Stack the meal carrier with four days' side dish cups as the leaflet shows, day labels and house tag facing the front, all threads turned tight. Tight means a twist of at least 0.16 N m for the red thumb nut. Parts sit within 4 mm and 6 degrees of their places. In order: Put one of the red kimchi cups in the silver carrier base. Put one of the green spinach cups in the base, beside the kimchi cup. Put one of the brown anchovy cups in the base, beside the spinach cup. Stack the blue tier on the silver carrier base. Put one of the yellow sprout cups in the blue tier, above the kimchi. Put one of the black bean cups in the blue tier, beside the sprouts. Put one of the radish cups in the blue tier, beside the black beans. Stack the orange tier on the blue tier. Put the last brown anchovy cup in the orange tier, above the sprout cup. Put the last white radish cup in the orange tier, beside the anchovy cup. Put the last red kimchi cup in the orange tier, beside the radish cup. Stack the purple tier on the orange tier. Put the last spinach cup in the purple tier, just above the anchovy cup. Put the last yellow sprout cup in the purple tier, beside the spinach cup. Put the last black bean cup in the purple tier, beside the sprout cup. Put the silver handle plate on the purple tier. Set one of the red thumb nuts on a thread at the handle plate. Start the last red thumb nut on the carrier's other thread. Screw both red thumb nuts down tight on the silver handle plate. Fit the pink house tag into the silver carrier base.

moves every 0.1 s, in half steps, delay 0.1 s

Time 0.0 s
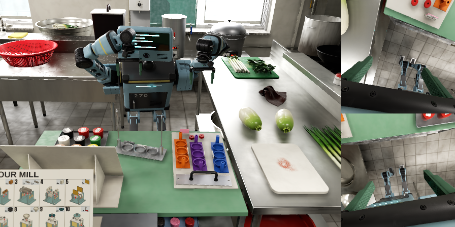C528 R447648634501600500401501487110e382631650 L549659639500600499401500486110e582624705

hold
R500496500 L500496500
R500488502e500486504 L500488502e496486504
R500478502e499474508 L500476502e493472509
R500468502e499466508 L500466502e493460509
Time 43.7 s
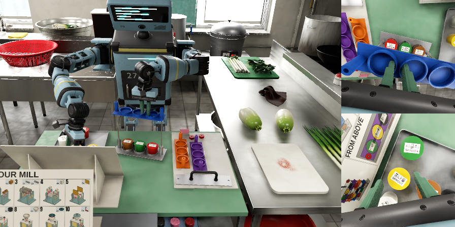C528 R390705525477596483440500580069e366627597 L474665553501600500403501525017e539618595

L500510500
L500510500
L500508500
hold
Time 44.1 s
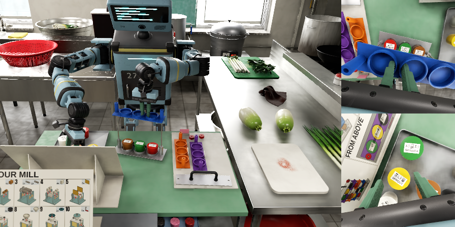C528 R390704525477596483440500580069e366627597 L474667553499600500403499525017e539619595

hold
hold
hold
L502502500
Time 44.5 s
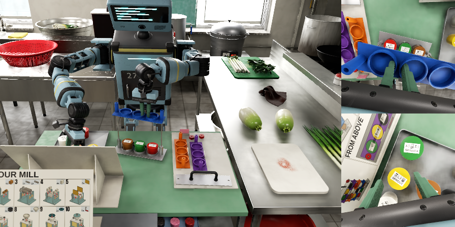C528 R390705525477596483440500580069e366627597 L474667553500600500403500525017e539619595

L504502498
hold
hold
L502504500
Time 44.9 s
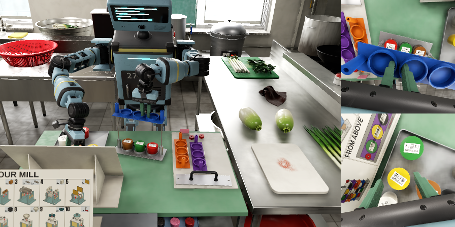C528 R390705525477596483440500580069e366627597 L474668553501600500403501525017e539619595

L502506500
L502506500
hold
hold
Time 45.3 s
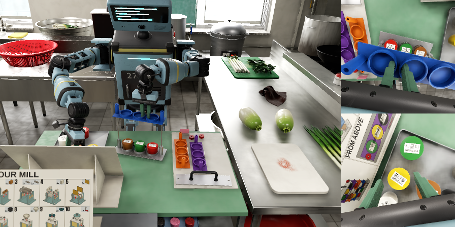C528 R390704525477596483440500580069e366627597 L474669553501600500403501524017e539620595

hold
L502506500500500498500
L502514500500500496500
L502528500500502496500
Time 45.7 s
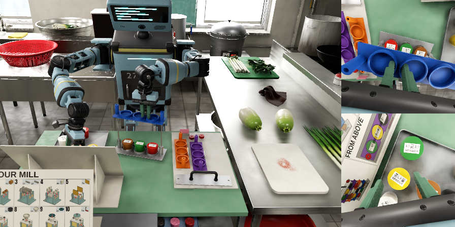C528 R390704525477596483440500580069e366627597 L475670553501600500403502524017e539620595

L502542500
L502550500
L502554500
L502554500e502522500
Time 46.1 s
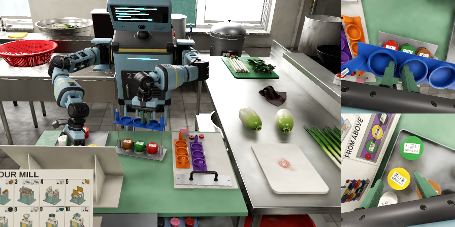C528 R390705525477596483440500580069e366627597 L474678553503600500403503524017e539624594

L504556502e502522500
L504554502e502524500
R500504500 L504556502
R500510500500502500500 L504556500
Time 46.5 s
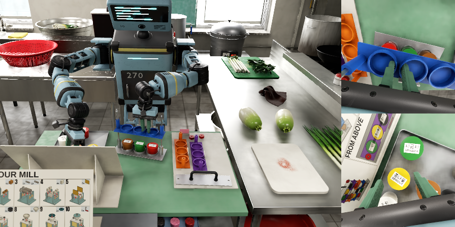C528 R390705525477596483440500580069e366627597 L474690553502600500403502524017e539629594

R500516500500506500500 L504554500
R500528500 L504550502
R500536498 L504542502
R500534500 L504532502
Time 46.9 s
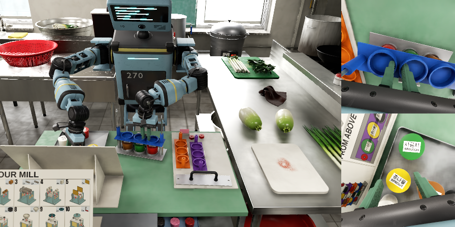C528 R389709525477596484443500582069e367629596 L474701553502600500403502524017e539636594

R500524500498502502479 L504524502500502498515
R500512500 L504514502
R502504500500500500500
hold
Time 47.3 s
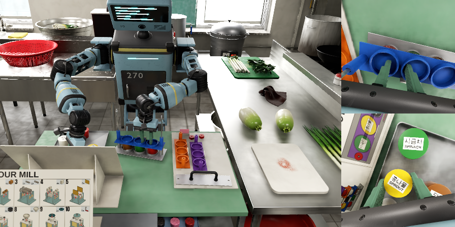C528 R390714524475595483443500582055e368632595 L475705553503600499403503524032e539638594

R500500500 L498498500
R500488500 L498488500500500500500
R504472500500498500504 L500476502
R516444500500494500500 L502462510500506500500e510472500
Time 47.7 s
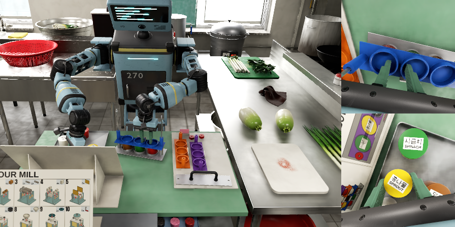C528 R390712525476596483443500582055e368632596 L475703553503600499403503525032e538638594

R534428504502490498500 L504460522500514500500
R562428504504480498500 L514470540502526500500
R586444505506472498500 L530490556502538502514
R602462507506470498500 L558502556502548502500
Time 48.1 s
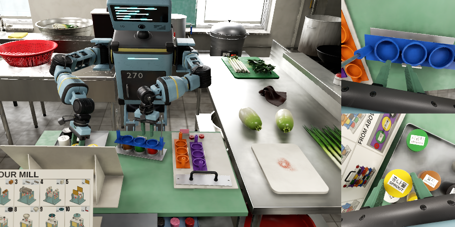C528 R399698525479596482434499575055e369625596 L477696559503600499408503539032e543633594

R610474509504468498500e552482484 L582506547504556502500
R612486513504466496500 L594510523504560502500
R612490517504462496500 L598512497502562502500e578498533
R608492523504456496500 L594516471502562500500e560500530
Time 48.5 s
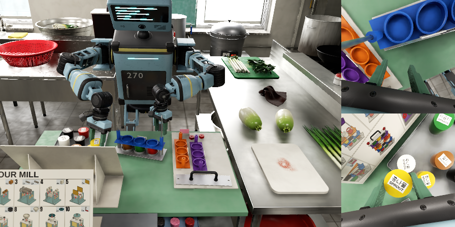C528 R423693528486597481417499556055e379621593 L495698566501600500432501573046e561633600

R604490531502452496500 L586516451502560500500e538506522
R604488539502446496500 L578520433500560502500e520510512
R604492545500440496500 L567522426500558502500e502512502
R602492547498440496500 L553526430500550500500e488514494
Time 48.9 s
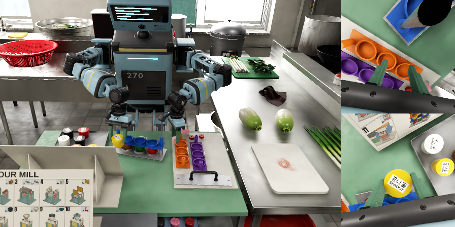C528 R446691535496598479402500521055e387620591 L513702555500600500471500596046e570634605

R602490547496440498500 L540526440498540500500
R602496547496440498500 L526526460498526500500
R604494543494442498500 L514518474498514500500
R592496537492450498500 L504510488500506500500
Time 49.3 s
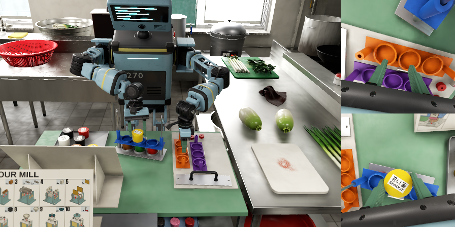C528 R469690545508597476403502475055e395620590 L520707544500600500496500600046e568638604

R576502529492458498500
R550510518496472498500 L500500500
R530514510498484498500
R514510504
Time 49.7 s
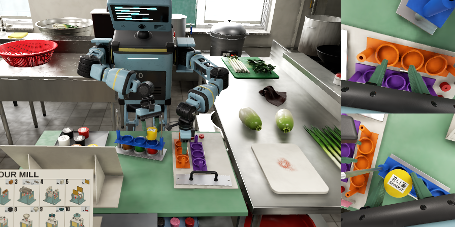C528 R482690550515596475413501451055e404622589 L521708543500600501497499600046e567638603

hold
R500500500500500500500
hold
hold
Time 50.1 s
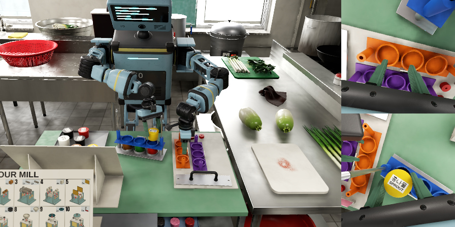C528 R484692551516595475414501449055e405623589 L521708543500600500497500600046e567638603

R498504498
R496510494
R496518492
R496522494
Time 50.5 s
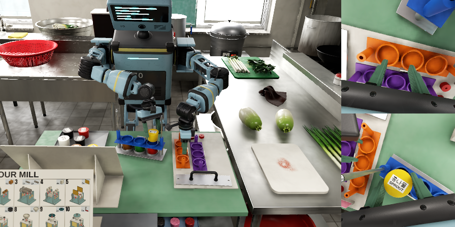C528 R484693550516596475414501449055e405623589 L521708543500600500497500600046e567638603

R498522496
R500520498
R500516500
R500514500500500500511
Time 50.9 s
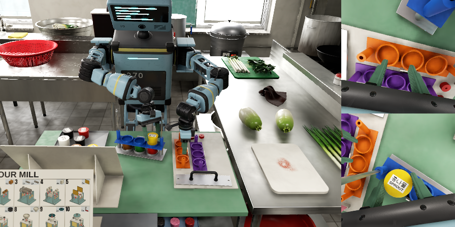C528 R483698549516596475414501449055e405626589 L521708543500600500497500600046e567638603

hold
hold
hold
R500498500
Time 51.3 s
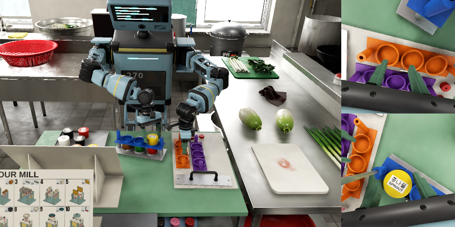C528 R483699549516596475414501449066e405627589 L521708543500600500497500600046e567638603

R500486500
R498472500
R490452500500504500500
R476438502502508502500e478456504
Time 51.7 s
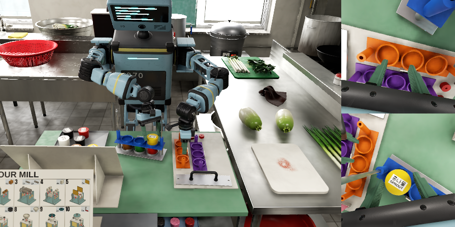C528 R483695549516596475414501449066e405626589 L521708543500600500497500600046e567638603

R450438502502518502500e460450506
R424450503504528502500
R408460501504532500500
R404466501504534500503
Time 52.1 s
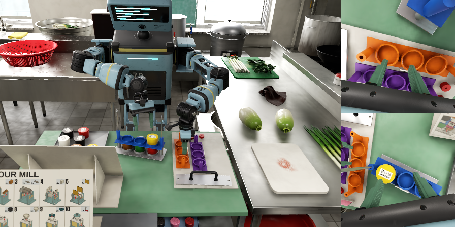C528 R473684550512596475408501460066e396616590 L521708543500600500497500600046e567639603

R402474499504536502500
R402478497504536502500
R398486497504536502500e430482525
R394492497502536502500e432484526
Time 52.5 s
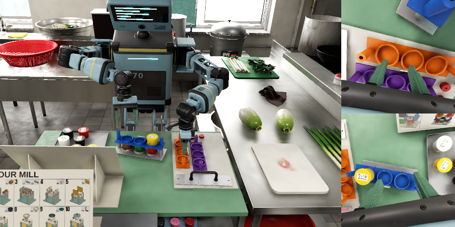C528 R449677549504597475401502489069e380612594 L521708543500600500497500600046e567639603

R392502499500534502500
R390512505500534502500
R392520511500534502500
R398534521500534502500
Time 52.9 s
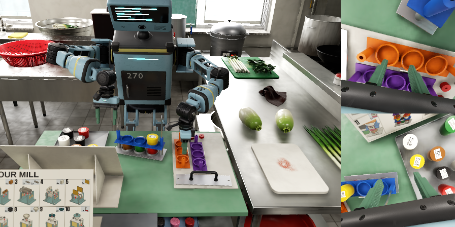C528 R426678550497597475401501515069e364611600 L521708543500600500497500600046e567639603

R404546529498532502500e438516536
R410554535498532502500e444518536
R414556539498532502500
R416560539498530502500
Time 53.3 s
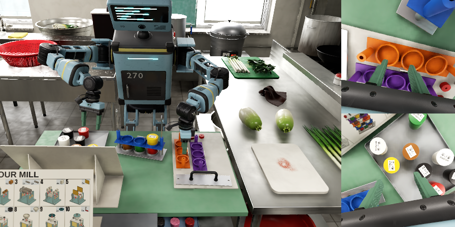C528 R405688556490596476408500539069e350614608 L521708543500600500497500600046e567638603

R424562535496528502500
R438558528496522502500
R460546520498514502500
R480532510500508500500
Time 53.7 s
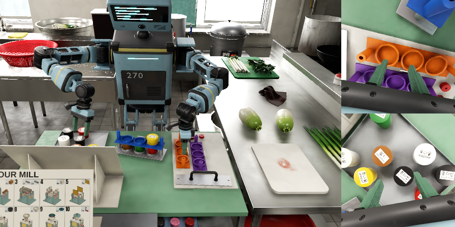C528 R390701563484596476417500556069e340621616 L521708543500600500497500600046e567638603

R492516504500504500500
hold
R500500500
hold
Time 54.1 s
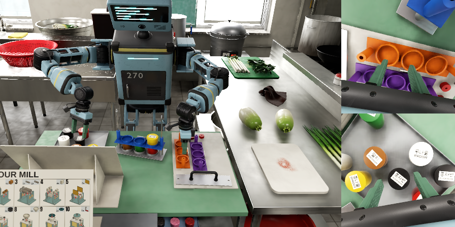C528 R389704564483596476418500558069e339623617 L521708543500600500497500600046e567638603

R500502500
R500510500
R498520498500498500500
R498532498e506508492
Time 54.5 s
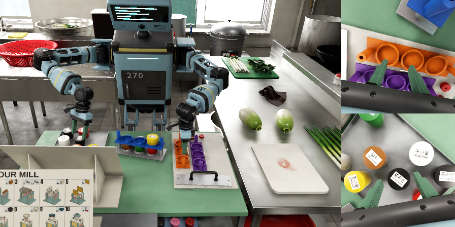C528 R388706564483596476418500558069e339624617 L521708543500600500497500600046e567638603

R498538500
R500534500
R500524500
R500514502
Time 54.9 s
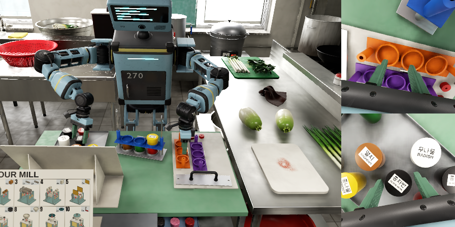C528 R388713564483596476418500557069e340626616 L521708543500600500497500600046e567639603

hold
hold
R500500500500500500479
hold
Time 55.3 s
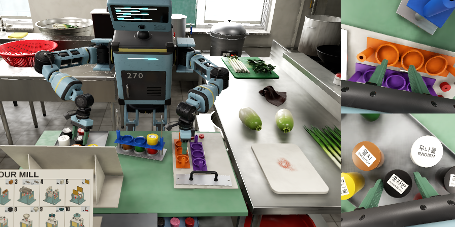C528 R388714564483596476418500557069e341627615 L521708543500600500497500600046e567639603

hold
hold
R500498500
R502488500
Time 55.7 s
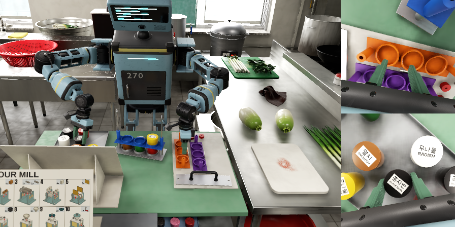C528 R388714564483596476418500557055e341627615 L521708543500600500497500600046e567639603

R506476502500498500504
R526462508502488500500
R548452514504480500500
R568452520504474500500
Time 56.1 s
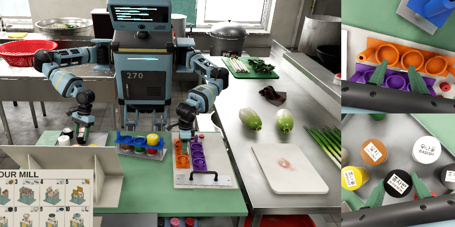C528 R392708565485596476415500552055e340625616 L521708543500600500497500600046e567639603

R578458523504468498500e528472478
R582464521504466498500e532474474
R580466519504466498500e538476472
R580472519504466498500e538482472
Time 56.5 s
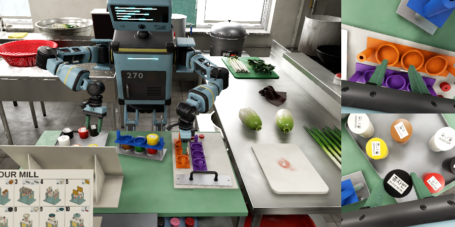C528 R409699570491597476405499531055e346619611 L521708543500600500497500600046e567638603

R580470517502466498500e544480472
R580476515502466498500
R582476511502466498500
R584480509502466498500
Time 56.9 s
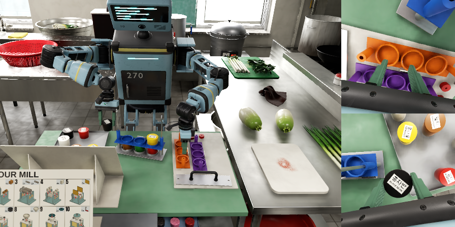C528 R426693573499597476400500505055e355615605 L521708543500600500497500600046e567638603

R584482505500466498500
R586488499498466498500e562490472
R586492493498466498500
R582494483498468498500
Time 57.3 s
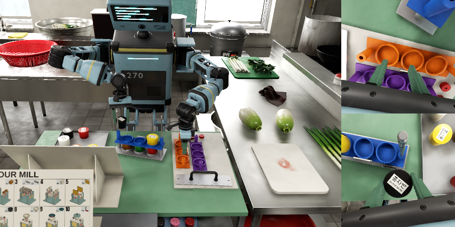C528 R445690574506597476402501480055e368613598 L521708543500600500497500600046e567638603

R576496471498468498500
R568498458496466498500
R558500448494466498500
R548504442494468498500
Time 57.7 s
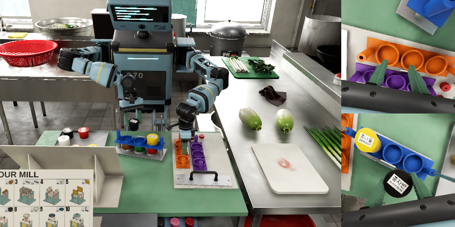C528 R460689567512596477410501456055e380615593 L521708543500600500497500600046e567638603

R538508440494470498500
R524512454496480498500
R514512472498488498500
R506508488
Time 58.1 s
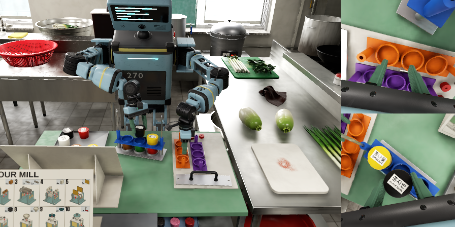C528 R468691556518596477420500440055e387620591 L521708543500600500497500600046e567638603

hold
hold
hold
R496506494
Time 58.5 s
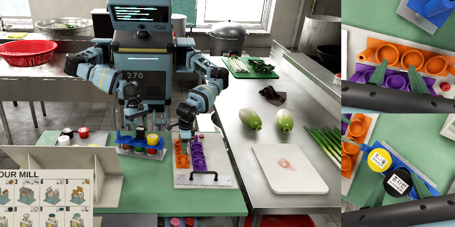C528 R468692555519595477421501439055e388621591 L521708543500600500497500600046e567638603

R494510490
R496514492
R498514496
R500510500e504496500
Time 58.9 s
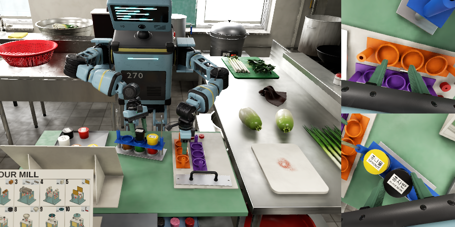C528 R467695553519595477421501439055e387622590 L521708543500600500497500600046e567638603

Re504492500
hold
hold
hold
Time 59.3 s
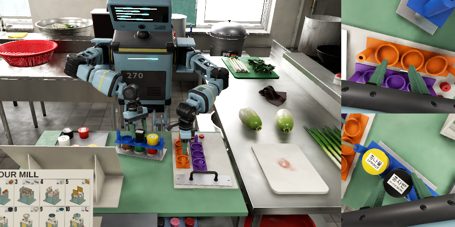C528 R467695553518595477421501439055e388622590 L521708543500600500497500600046e567639603

R498504500
R498510500498500502500
R500512502
R500510502500500500500
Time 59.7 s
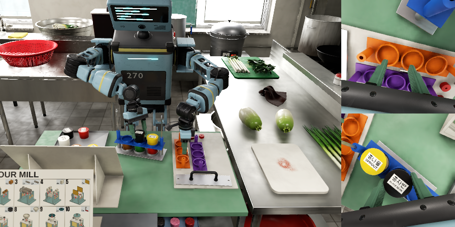C528 R467697553518595476421499439055e388622590 L521708543500600500497500600046e567638603

R500510500
R498512500
R500510500
hold
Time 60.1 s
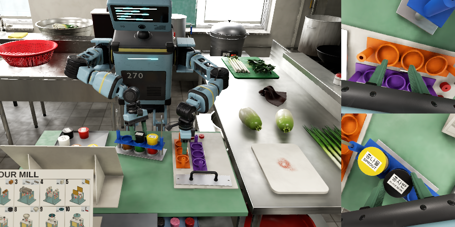C528 R467699554518595476421500439055e388623590 L521708543500600500497500600046e567638603

R500500500
hold
hold
R500500500500500500511
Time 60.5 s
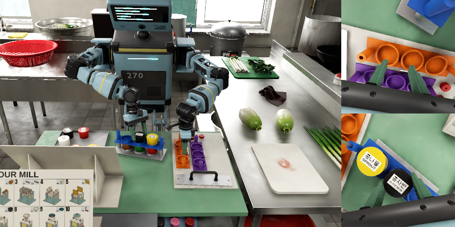C528 R467700553518595476421500439055e388624590 L521708543500600500497500600046e567638603

hold
hold
hold
R500494500
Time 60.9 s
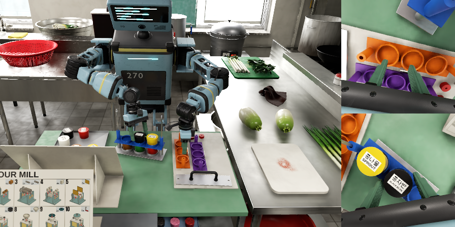C528 R467700553518595476421500439066e388624590 L521708543500600500497500600046e567638603

R500482500
R498464498
R494446496502504500500
R486440492504512500500
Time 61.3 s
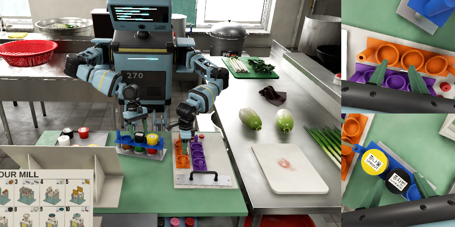C528 R467694553518595476420500439066e388622590 L521708543500600500497500600046e567639603

R470446484508526500500
R450454480512540498500
R432460478514552498500
R420468485514558500500
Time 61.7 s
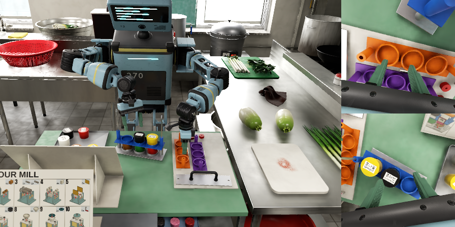C528 R459682550514597479409504459066e384616592 L521708543500600500497500600046e567639603

R414478497514560502500e456478518
R410488507512562502503e450478522
R408496515510562502500
R406506521510562504500
